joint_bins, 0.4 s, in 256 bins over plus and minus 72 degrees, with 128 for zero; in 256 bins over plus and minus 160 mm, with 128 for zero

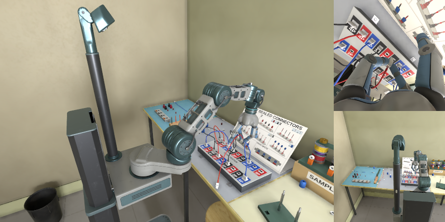R joints 40 -44 43 66 -5 78 101, 637 -67 148, -14 1 -99, -4 -100 0, 8, tips 0 -14 157, 97 0 156, 0 13 157, -97 0 156. Torso joints 592. Base. Camera -130 -678 731, 39 83 -40, 89 -45 -5

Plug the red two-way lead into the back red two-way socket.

108 156 149 116 114 144 134 0 128 128 128 128 128 128 128 128 128 128 128 128 128 128 128 128
